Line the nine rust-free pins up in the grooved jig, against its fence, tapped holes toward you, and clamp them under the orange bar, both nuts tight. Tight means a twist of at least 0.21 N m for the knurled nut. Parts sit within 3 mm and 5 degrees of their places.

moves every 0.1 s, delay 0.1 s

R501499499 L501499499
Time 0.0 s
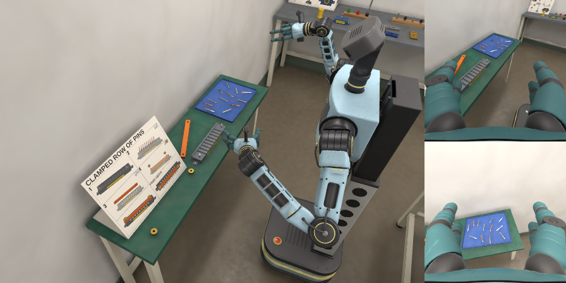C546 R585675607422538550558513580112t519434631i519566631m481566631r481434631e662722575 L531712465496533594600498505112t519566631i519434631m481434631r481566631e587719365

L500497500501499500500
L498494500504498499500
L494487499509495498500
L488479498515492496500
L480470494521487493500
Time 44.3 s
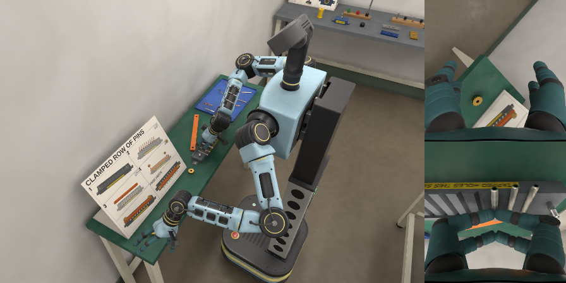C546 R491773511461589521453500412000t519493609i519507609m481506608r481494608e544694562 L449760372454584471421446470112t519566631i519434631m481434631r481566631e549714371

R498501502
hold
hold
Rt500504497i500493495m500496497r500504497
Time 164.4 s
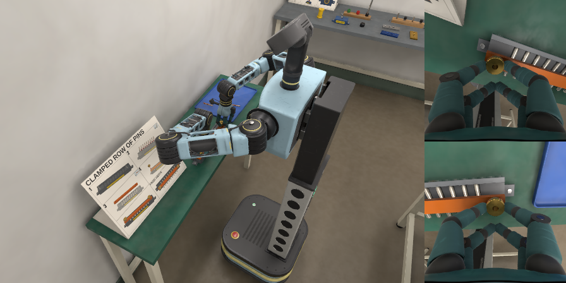C546 R519766541500600500552500585022t518482631i519519631m481506627r481494627e579699586 L492766491500600500519500598022t519519631i519480631m481495627r481507627e467685423

R502499503500475500500t500497500i500503500m500503500r500497500 L500500504500475500500t500503500i500497500m500497500r500503500
R503500507500453500500t500495500i500505500m500505501r500495501 L500500507500453500500t500505500i500495500m500495500r500505500
R502500510500436500500t500492500i500507500m500513503r500487503 L498500510500436500500t500507499i500493499m500486502r500512502e501507507
R501500511500428500500t500495500m500514503r500486503 L497499510500427500500t500504500i500496500m500485503r500513503
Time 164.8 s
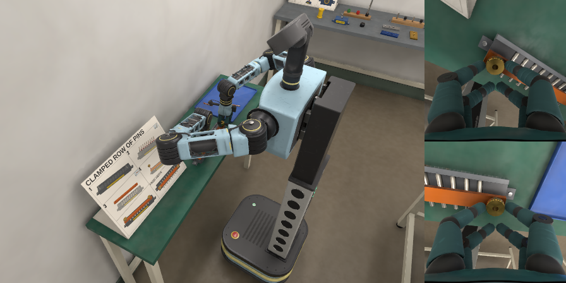C546 R519766543500600500515500599032t518476631i519524631m481512628r481489628e580697587 L492766493500600500479500598033t519524631i519475631m481489627r481512627e467687424

R499499511500426500500t500498500i500502500m500513503r500487503e500485505 L495500510500424500500i500499500m500487503r500512503
R497499511500425500500t500501500i500499500 L493500508500423500500m500492502r500508502
R494499510500424500500m500505501r500495501 L491500506500423500500m500495501
R492500508500424500500 L490499504500423500500m500497501r500503501
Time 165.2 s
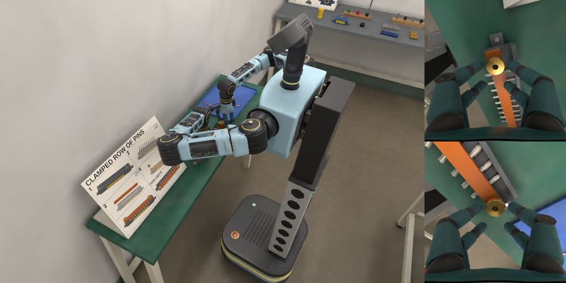C546 R519766546500600500447500585036t518474631i519527631m481523631r481477631e580694588 L490766495501600500420500559036t519526631i519474631m481477630r481523630e467689425

R491500505500423500500e491490500 L489499502500423500500
R489499504500424500500e489490499 L488499499500423500500
R489499501500424500500r500499500e486491497 L489500496500423500500
R489499499500424500500e487492497 L489500494500422500500
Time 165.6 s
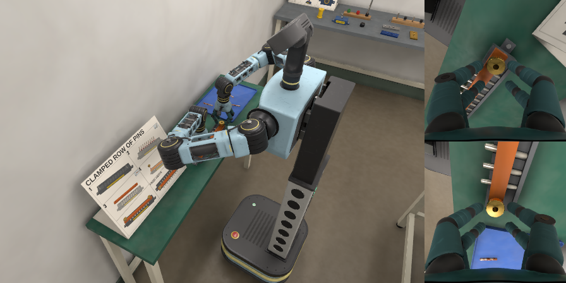C546 R515766548500600500400500508035t518474631i519526631m481525631r481475631e577690588 L486766496501600500405501470036t519526631i519474631m481475631r481525631e468693423

R490499496500423500500e486493496 L491500492500422500500
R490499494500423500500e486493496 L493500491500423500500
R491499492500424500500e485494495 L495499489499423500500
R493499490500424500500e486494495 L497500487499423500500
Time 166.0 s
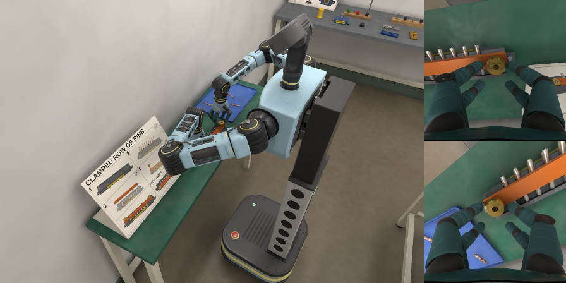C546 R512766547500600500428500431035t518474631i519526631m481525631r481475631e572688587 L483766493500600500460500409036t519526631i519474631m481475631r481525631e469696419

R495499489500424500500e487494495 L500499487500423500500
R498500488500424500500e488494495 L502500487500423501500
R500500488500424500500 L505500488500423500500
R503500488500424500500 L507500489500422500500
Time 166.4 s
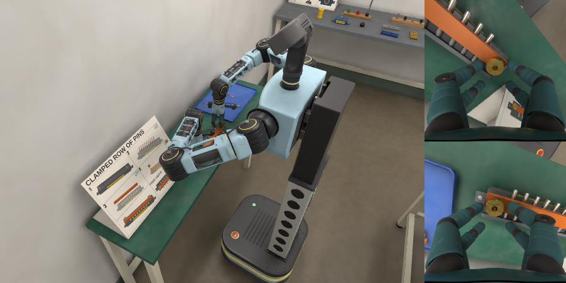C546 R510766544500600500491500400035t518474631i519526631m481525631r481475631e570686586 L483766490500600500532500405036t519526631i519474631m481475631r481525631e471698416

R505499489500424500500 L510500491500423500500e505509492
R507499489500423500500 L511500493500423500500e505509494
R509499491500423500500 L512499496500423500500e505510497
R511499493500424500500 L513499497500422500500e506513499
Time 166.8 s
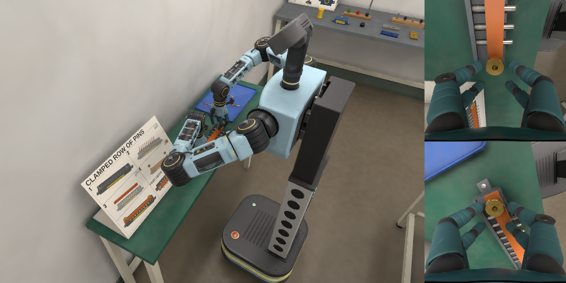C546 R511766540500600500568500427035t518474631i519526631m481525631r481475631e568685586 L485766487500600500592500460036t519526631i519474631m481475631r481525631e472701413

R513500495500424500500 L513499500500422500500e506514501
R513500498500424500500 L512500503500423500500
R513500500500424500500e502490502 L511500505500423500500
R512499502500428500500e504490503 L510500507500427500500
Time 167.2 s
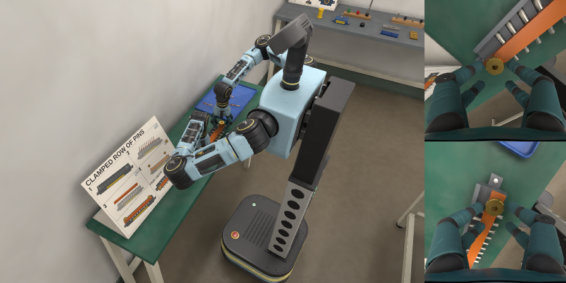C546 R515766539500600500599500511035t518474631i519526631m481525631r481475631e568682586 L489766488500600500586500552035t519526631i519474631m481475631r481525631e475706413

R509499502500447500500e502490502 L508500505500446500500
R505499502500469500500e500495500
L502499501500486500500
hold
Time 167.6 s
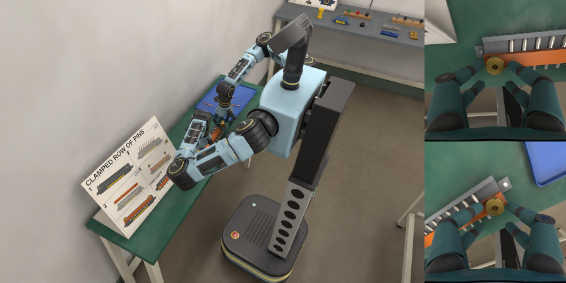C546 R517766539500600500584500554035t518474631i519526631m481525631r481475631e569679587 L491766489500600500553500585035t519526631i519474631m481475631r481525631e476710414

hold
hold
hold
R501500499500501500500t500506500i500493500m500494500r500506500 L501500499500501500500t500494500i500506500m500506500r500494500
Rt500512500i500487500m500488500r500512500 L501500499500502500500t500488500i500512500m500512500r500488500
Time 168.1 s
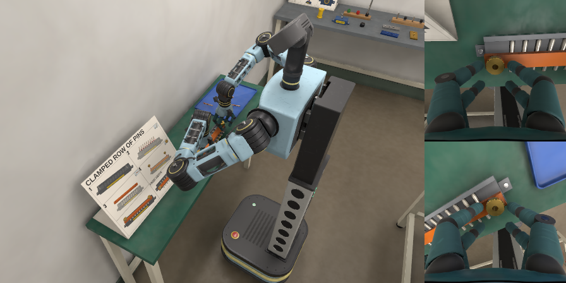C546 R517766540500600500583500555033t518475631i519525632m481525631r481475631e569679587 L491766489500600500552500585034t519525631i519475631m481475631r481525631e476710414

R501500499500503500500t500513500i500487500 L501500499500503500500t500488500i500512500r500488500
R500500499500505500500t500506500i500497499m500494500r500506500 L501500499500505500500t500494500i500506500m500506500r500494500
R500500499500511500500t500505497i500491496m500496498r500504498 L500500498500512500500t500496498i500508497m500504498r500496498
R498500498500519500500t500509495i500483492m500491495r500509495 L498500497500522500500t499491495i500516493m500509495r500491495
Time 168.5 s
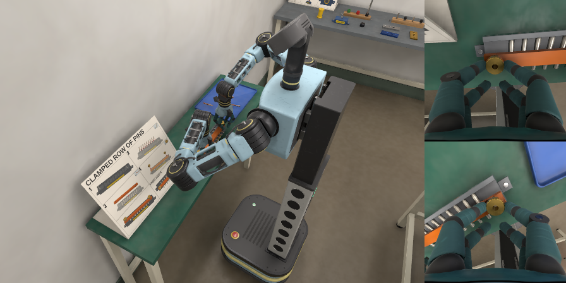C546 R517766539500600500586500551023t518481632i519520632m481514631r481485631e569680587 L491766489500600500557500582024t519519632i519480632m481485631r481514631e476709414

R496500498500535500500t500513494i500478491m500487493r500513493 L496500495500539500500t499488494i500521491m500513493r500487493
R493499498500550500500i500480492 L494500494500555501500i500519491
R491499499500563500500t500515494i500478491m500491496r500509496 L491499495500567501500t500485495i500522491m500509496r500491496e492484496
R490499500500570500500t500515495m500494498r500506498 L490499496500572500500e492483498
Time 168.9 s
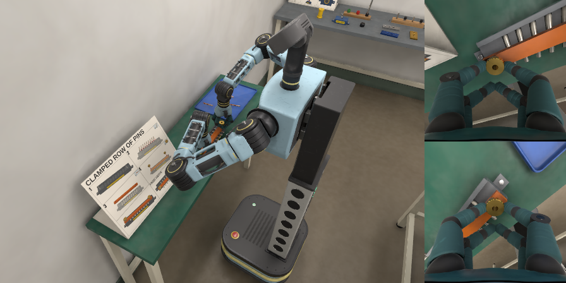C546 R515766539500600500599500516021t518481631i519519631m481506626r481494626e568681586 L489766488500600500585500553022t518519631i519481631m481494626r481506626e475708413

R490499503501573500500 L489499498500574500500e492483499
R491499505501574500500 L489499500500574500500e493485501
R492499507501575500500 L489499503500575500500e493486504
R493499508500575501500 L490499505500575500500
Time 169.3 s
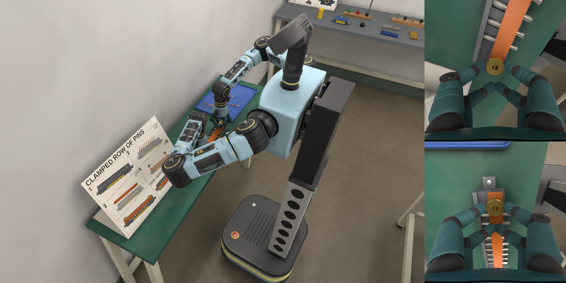C546 R512766540500600500575500433021t518481631i519519631m481506627r481494627e567684586 L485766487500600500594500466022t518519631i519481631m481494626r481506627e472701413

R496499510500575501500e504505501 L492499507500575500500
R498499511500575500500e504505501 L493499509500575500500
R500499511500575500500e506505502 L495499510500575500500
R502499511500575500500e508506503 L497499511500575500500
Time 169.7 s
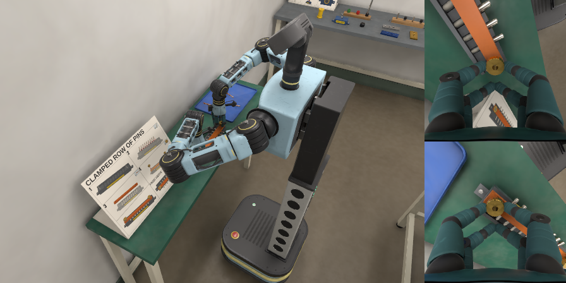C546 R510766543500600500513500401021t518481631i519519631m481506627r481494627e568686586 L483766489500600500548500413022t518519631i519481631m481494626r481506627e471699414

R505499510500575500500e511507504 L500499512500575500500
R507499509500575500500e511506504 L502499512500575500500
R509499508500575500500e512506504 L505499511500575500500
R511499506500575500500e511506503 L507499510501575500500
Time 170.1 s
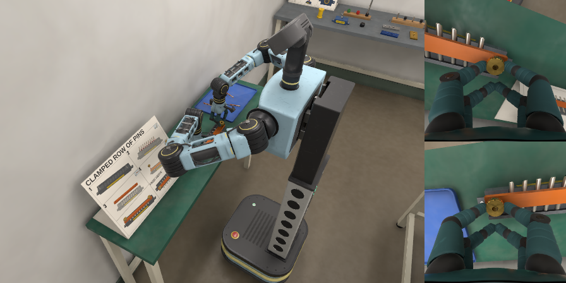C546 R511766547500600500436500423021t518481631i519519631m481506627r481494627e571688587 L482766493500600500469500405022t518519631i519481631m481494626r481506627e469696419

R512499504500575500500 L509499509501575500500
R512499502500575500500 L511499507500575500500
R513499499500575500500 L512499505500575500500
R513499497500575500500 L513499503500575500500
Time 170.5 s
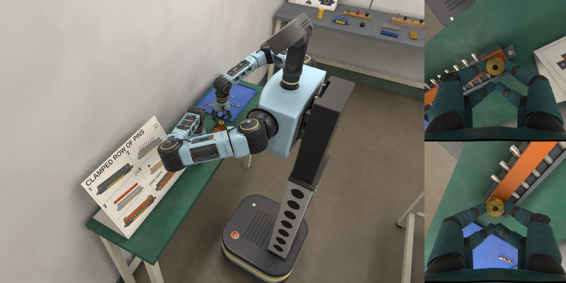C546 R515766548500600500400500504021t518481631i519519631m481506627r481494627e577690588 L485766496500600500406500467022t519519631i519481631m481494626r481506627e468693423

R512499495500574500500e508507501 L513499500500575500500e497490508
R511499493500574500500e506507500 L513499497500575500500e497489506
R509499491500575500500e504508499 L512499495500575500500e497489504
R507499489500575500500e503510498 L511499493500575500500e498490501
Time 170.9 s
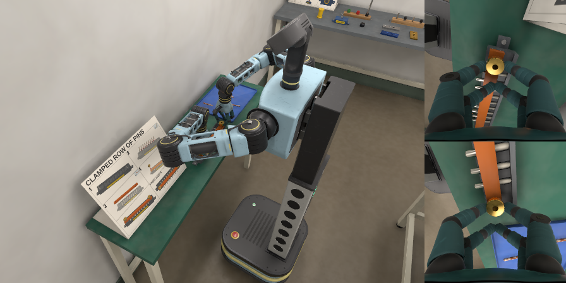C546 R518766547500600500427500568021t518482631i519519631m481506627r481494627e579692589 L489766496500600500407500537022t519519631i519481631m481494626r481506627e468691425

R505499488500575500500e501511497 L509499491500575500500e498490499
R503499487500575500500e499512496 L508499489500575500500e498489498
R501500487500575500500e498513495 L505499488500575500500i499522491
R499499488501571500500t501514495i499478491m500494497r500506497e496513494 L503499488500571500500i499522491
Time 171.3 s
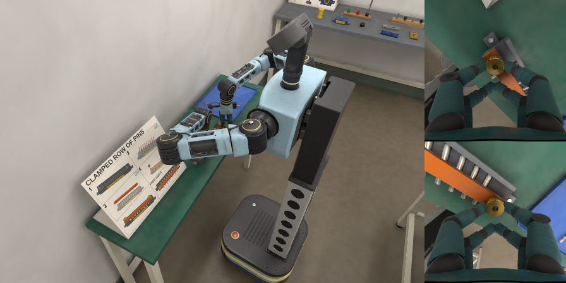C546 R519766543500600500510500600021t518482631i519519631m481506627r481494627e580697587 L491766493500600500473500596022t519519631i519481631m481494626r481506627e467687424

R499499491500552500500i499478491e497509495 L502499491500552500500i499522491
R499499495500530500500i499478491 Li499522491
R500499498500513501500i499478491 Li499522491
Ri499478491 Li498522491
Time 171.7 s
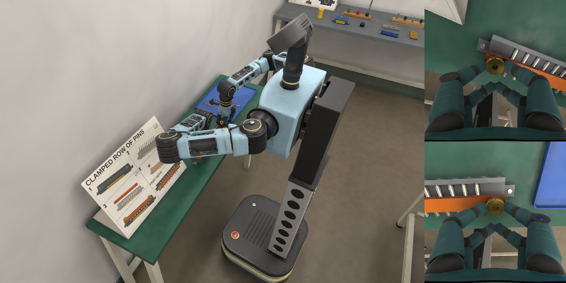C546 R519766541501600500551500586021t518482631i519519631m481506627r481494627e579699586 L492766491500600500517500599022t519519631i519481631m481494626r481506627e467685423

Ri499478491 L501499499i498522491
Ri499478491 Li498522491
Rt500511496i499483494m500495498r500505498 Lt500489497i499517494m500505498r500495498
R501499500500499500500t500504499i500494498m500498499r500502499 Lt500496499i500506498m500502499r500498499
R501499500500494500500t500499500i500501500m500501500r500499500 L501499500500495500500t500501500i500499500m500499500r500501500
R502499503500475500500t500497500i500503500m500503500r500497500 L501499504500475500500t500503500i500497500m500497500r500503500
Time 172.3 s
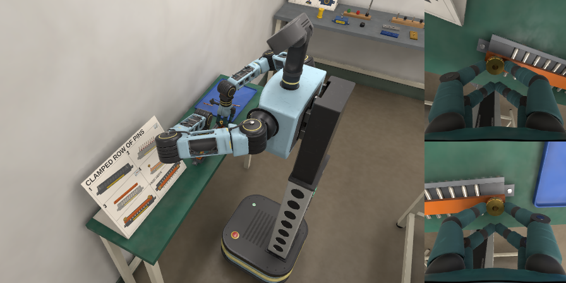C546 R519766541500600500553500585023t518481631i519520631m481506627r481493627e579699586 L492766491500600500518500598023t519519631i519480631m481493627r481506627e467685423

R503500507500453500500t500495500i500505500m500505500r500495500 L500500507500453500500t500505500i500495500m500495500r500505500
R502500510500436500500t500492499i500507499m500513502r500487502 L499500510500435500500t500507500i500493500m500488503r500513503
R501500511500428500500t500496500m500514503r500486503e501487505 L497500511500427500500t500504500i500496500m500486504r500514504
R499500511500426500500i500502500m500513503r500488503e499486505 L494499510500424500500m500488504r500513504
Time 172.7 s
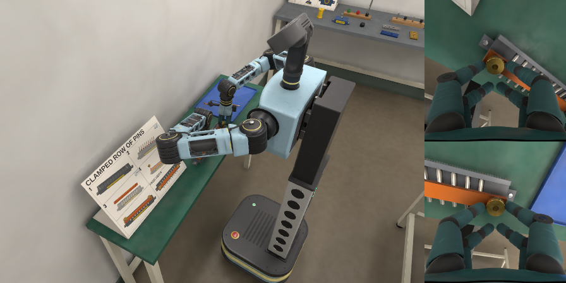C546 R519766543500600500516500599032t518476631i519524631m481511627r481488627e580697587 L492766493500600500479500598032t519524631i519476631m481489627r481511627e467687424

R497499511500424500500r500492502e497486504 L493499508500423500500m500492502r500508502
R494499510500424500500m500505501e495488502 L491500506500423500500m500495501r500505501
R492499508500424500500i500499500m500503501r500497501e493489501 L490500504500423500500i500501500
R491499506500424500500 L489500502500423500500
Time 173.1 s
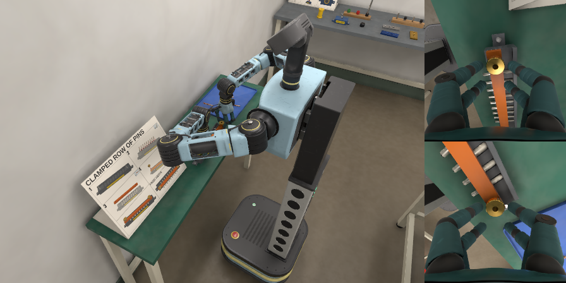C546 R518766547500600500431500573036t518474631i519526631m481524630r481476630e579692589 L489766496500600500409500541036t519526631i519474631m481476631r481524631e468691425

R490499504500424500500 L488500499500423500500e502507495
R489499501500423500500 L489499497500423500500m500499500r500501500
R489499499500423500500 L489499494500423500500
R489499496500423500500 L491500491500423500500
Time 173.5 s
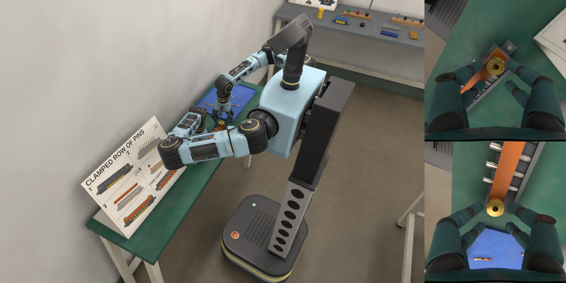C546 R515766548500600500400500509036t518474631i519526631m481525631r481475631e577690588 L486766496500600500405500470036t519526631i519475631m481475631r481525631e468693424

R490499494500424500500e485491496 L493500490500423500500
R491499492500424500500 L495500489500423500500
R493499491500424500500 L497499488500423500500e504506488
R495500489500424500500 L500499487500423500500e504506487
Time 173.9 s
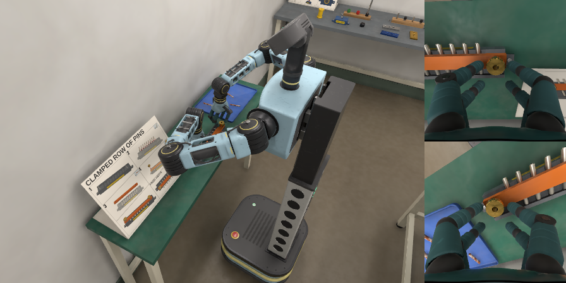C546 R512766547500600500427500432036t518474631i519526631m481525631r481475631e572688587 L483766493500600500459500409036t519526631i519475631m481475631r481526631e469696419

R497500488500423500500 L502500487500423500500e505508488
R500500488500423500500 L505500488500422500500e505509489
R503499488500424500500 L507500489499422500500e505509490
R505499488500424500500 L509499491500423500500
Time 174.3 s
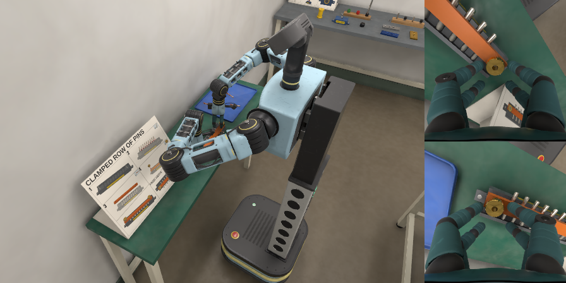C546 R510766543500600500501500400036t518474631i519526631m481525631r481475631e569686586 L483766490500600500541500409035t519526631i519475631m481475631r481526631e471698415

R507499489500424500500 L511499493500423500500
R509499491500424500500 L512500495500423500500
R511500493500424500500e499491501 L513500498500423500500
R513500496500423500500e501490502 L513500500500423500500
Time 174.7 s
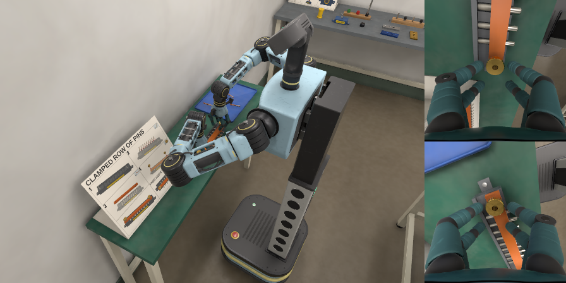C546 R512766540500600500581500442036t518474631i519526631m481525631r481475631e567684586 L486766487500600500598500480035t519526631i519475631m481475631r481526631e473703412

R513499498500423500500e501488502 L513500502500423500500
R513499500500424500500 L511500505500422500500e506514506
R512499502500428500500 L510499507500426500500
R509500502500447499500 L507499506500446500500
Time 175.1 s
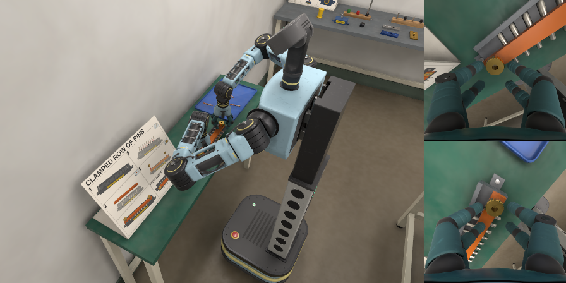C546 R515766539500600500599500511036t518474631i519526631m481525631r481475631e568681586 L489766488500600500586500551035t519526631i519475631m481475631r481526631e475707413

R505500502500469499500 L505500503499469500500
hold
hold
hold
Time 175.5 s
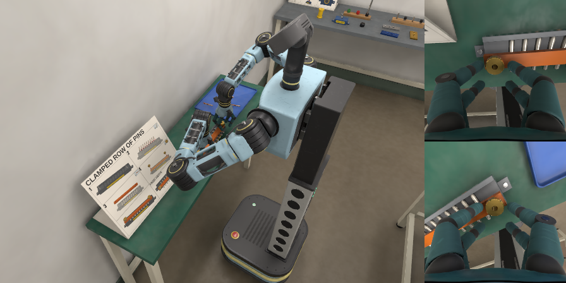C546 R517766540500600500584500554036t518474631i519526631m481525631r481475631e568679587 L491766489500600500554500584035t519526631i519475631m481475631r481526631e476710414

hold
R501499499t500506500i500494500m500494500r500506500 Lt500493500i500507500m500506500r500494500
R501499499500501501500t500512500i500488500m500488500r500512500 L500499499500501501500t500487500i500513500m500512500r500488500
R501499499500503501500t500512500i500488500m500488500 L500499499500503500500t500487500i500513500m500512500r500488500
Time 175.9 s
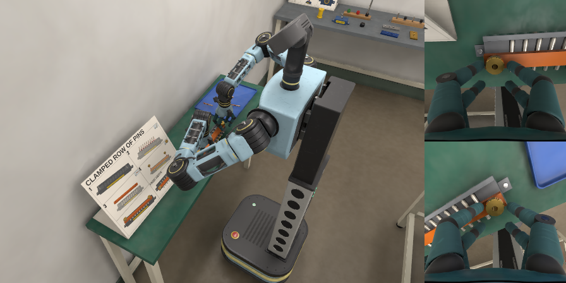C546 R517766540500600500584500555027t518479631i519522631m481521631r481479631e568679587 L491766489500600499553500585025t519520631i519479632m481479631r481521631e476710414

R500500499500506500500t500506500i500493500m500494500r500506500 L500499499501505500500t500494500i500503499m500506500r500494500
R499500499500512500500t500504497i500493497m500496498r500504498 L500500498500512500500t500495497i500509496m500504498r500496498
R498500498500522500500t500509495i500485493m500491495r500509495 L498500497500522500500t500491495i500517492m500509495r500490495
R495500498500540500500t500513494i500481491m500487493r500513493 L496500495500540500500t500488494i500522491m500513493r500486493
